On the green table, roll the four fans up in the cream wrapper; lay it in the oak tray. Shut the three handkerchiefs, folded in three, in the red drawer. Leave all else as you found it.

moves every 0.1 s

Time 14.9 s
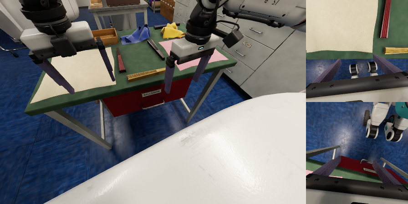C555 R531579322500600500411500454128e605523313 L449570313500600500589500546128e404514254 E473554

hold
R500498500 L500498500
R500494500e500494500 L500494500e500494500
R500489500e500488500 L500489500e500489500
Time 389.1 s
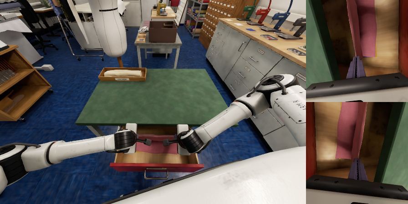C549 R537656310501591542501458591002e597558306 L477656311500591542498542409002e406582260 E486549

R500505486493500500500 L499505488493500500500
R500506487493500500500e499496502 L500506488492500500500
R500508488492500500500e498496502 L500507488492500500500
R500508489492500500500e500499500 L499508489492499500500
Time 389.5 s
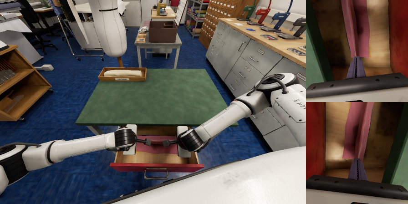C549 R537659304501595531501469595002e596557306 L477659305501595531499531405002e406582260 E486549

R500508489492500500500e503502498 L499509490492500501500
R500508489492500500500e505505496 L500509491492500501500
R500509491492500500500e505505496 L499508492492500500500
R500509493492500500500e504503497 L500508493492500500500
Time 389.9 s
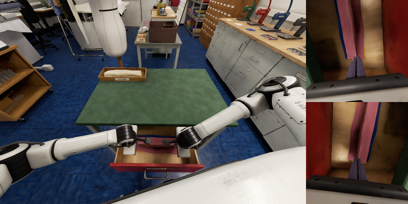C549 R537663300501598519501481598002e598559305 L476663302500598519499519402002e407582261 E486549

R500509493492500500500 L500509495493500500500
R500509494494500500500 L500509495494500500500
R500508495495500501500 L499508496495500500500
R500506496496500501500 L500506497496500500500
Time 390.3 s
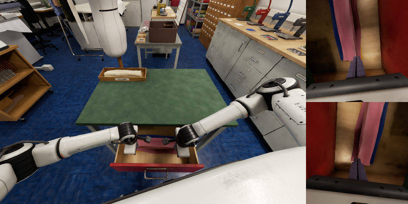C549 R537667297500599510501490599002e598560305 L476667300500599510499510401002e409583261 E486549

L500504499
R500501500
hold
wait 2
R500500500500500500520 L500500500500500500520
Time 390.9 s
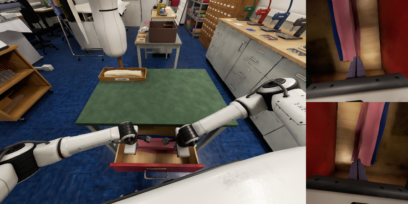C549 R536668297500600509501491600002e598560305 L476668300501600509498509400002e410584261 E486549

hold
hold
hold
hold
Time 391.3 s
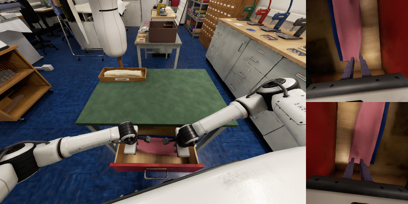C549 R537668297500600509501491600022e598560305 L476668300501600509498509400022e410584261 E486549

R500500500
hold
hold
R500497499499500500503 L500497499499500500503
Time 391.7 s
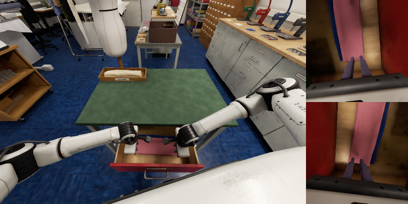C549 R537668297500600509501491600022e598560305 L476668299500600509498509400025e410584261 E486549

R500494499498500500507 L500493499499500501507
R500491499 L500491499499500501500
R500489498499500500503 L500489498498500500500
R500487497498500499500 L499487498498500500500
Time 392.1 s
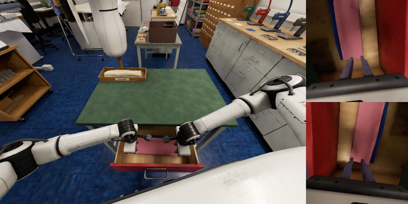C549 R537664296500600507501493600030e600558305 L476664299500600507498507400029e409582262 E486549

R500484498498500500500 L499484498498500500500e497491505
R500477498498500500500 L500477497497500500500e496488507
R500470496497500500500 L500470496497500500500e496487507
R500466496497500500500 L500466496497500500500
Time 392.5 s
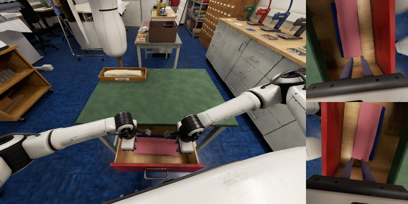C549 R537652295500600503501497600030e602552304 L476652297500600503498503400029e408577265 E486549

R500466496497500500500e505478499 L500466496497500500500
R500471496e504482499 L500471497
R500478497498500499500 L500478497498500500500
R500488498 L500488498
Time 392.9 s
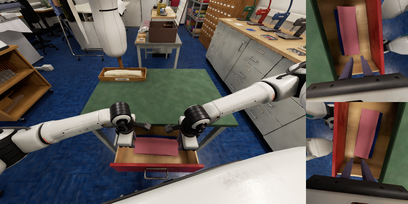C549 R537640293500600500501500600030e605544303 L476640296500600500498500400029e406572267 E486549

L500496500
hold
hold
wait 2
R497494495498500501491 L499493500500500501503
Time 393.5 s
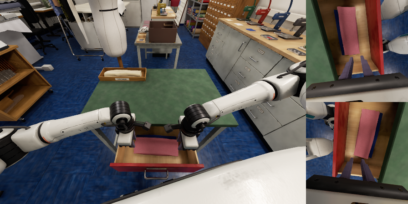C549 R536640293500600500501500600030e605544303 L476639296500600500498500400029e406572267 E486549

R494488488496501501481 L497485499500500501506
R492486483494501501500 L496480498
R490488480493500502478 L495479498500500500509
R490492478493500502500 L493479498
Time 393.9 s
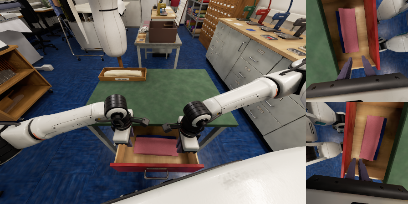C549 R533634285498600491502509600006e604542304 L474630295500600500498500400038e405568268 E486549

R489497474492500502488 L491481497500501499504
R488500470491500501500 L488481496500502498500
R488500468492500501500 L485482495500502498504
R489500469493500501500e488507507 L483482495500503498500
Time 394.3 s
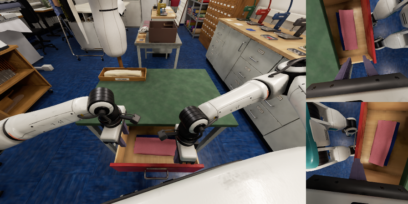C549 R528634274497598480502520598000e600545307 L470623294502600501496501400046e399564265 E486549

R490501473495500501500e486506507 L482482494499503497505
R491505478497500501500e485506507 L479482494499503497500
R491509483e485510506 L476482494500503497505
R494513488 L475483494500503497500
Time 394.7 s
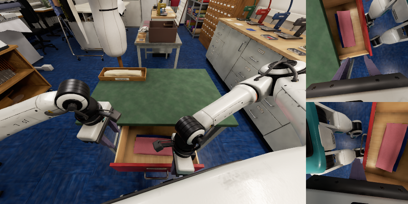C549 R524636263495597475501525597000e593548310 L459614291507600500491501400056e389560258 E486549

R496516492500500499500 L475485494500503497500
R498520496501500498500 L478489495500503498500
R499522500503500498500 L482492496500502498504
R500521502503500498500 L486494498
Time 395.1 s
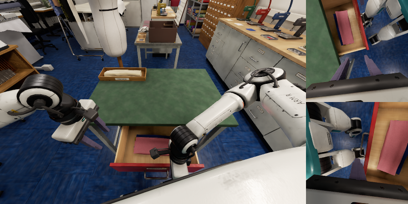C549 R523645261498597477502523597000e587555311 L450609289511599501487502401060e381557248 E486549

R500517502503499499500 L489496498499501499500
R500510501 L494498499
R500503501501500500500
L500500500
hold
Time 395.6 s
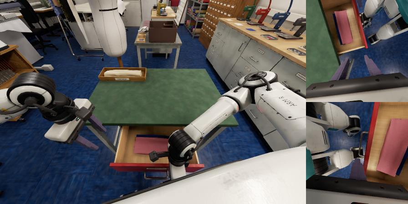C549 R523649262499598480502520598000e585558311 L447608288512599500487501401060e379556245 E486549

hold
R500500502502500500500
R500501505503500500500
R500501507504500500500
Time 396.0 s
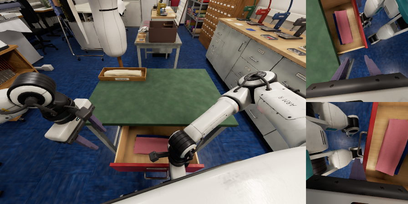C549 R523649263499598483502517598000e585558311 L447608288512599500487501401060e379556245 E486549

R500501508505500500500
R500500508506500500500
R501500509506500499500
R501500512506500499500
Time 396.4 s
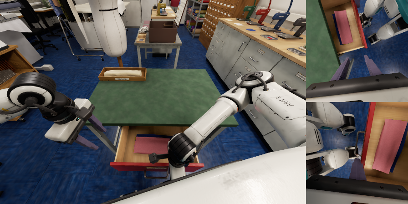C549 R523649267500600491501509600000e583558311 L448608288512599500487501401060e379556246 E486549

R501500515506501500500
R501500516507501500500e497494502
R501500518507500500500e497493502
R501500519507500500500e500496501
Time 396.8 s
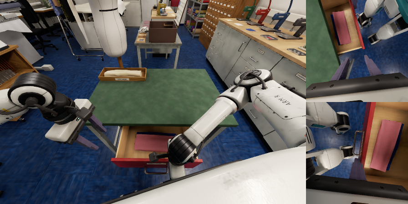C549 R523650272500600500501500600000e582557312 L448608288512599500487501401060e379556246 E486549

R501500521507501500500
R501499523507501499500
R501499524508501499500
R502499524508500500500
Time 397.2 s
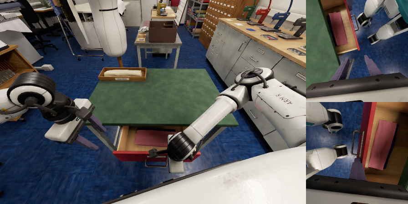C549 R523650280500600509502491600000e582556312 L448608288512599500487501401060e379556245 E486549

R502499523508500500500
R502499524508501499500
R502499523508501499500
R502499523508501499500
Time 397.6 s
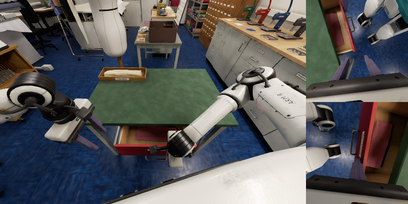C549 R523650289500598519501481598000e583555312 L448608288512599500487501401060e379556245 E486549

R502499521508501499500
R502499521508501500500
R502499522508500500500e498495501
R502499523508501499500e496495502
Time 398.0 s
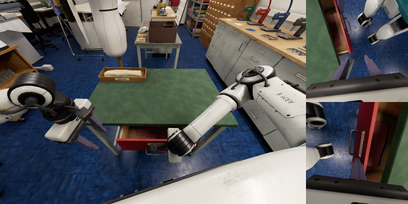C549 R523650296499596529501471596000e582555312 L448608288512599500487501401060e379556245 E486549

R502499523508501499500
R502499522508501499500
R502499522508501499500
R502498521508501499500
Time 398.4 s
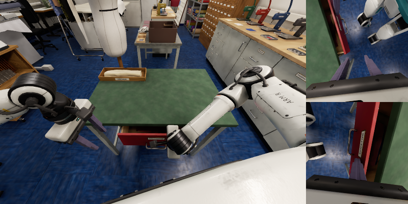C549 R523651304500593538501462593000e582555313 L448608288512599500487501401060e379556245 E486549

R502498520507501500500
R502499518507500500500
R502499516506500499500
R502498514505501499500
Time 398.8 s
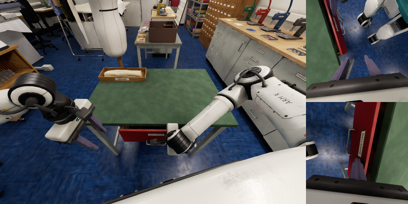C549 R524651309500590544501456590000e581555313 L448608288512599500487501401060e379556245 E486549

R502499512505501500500
R502499509
hold
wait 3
R502498505
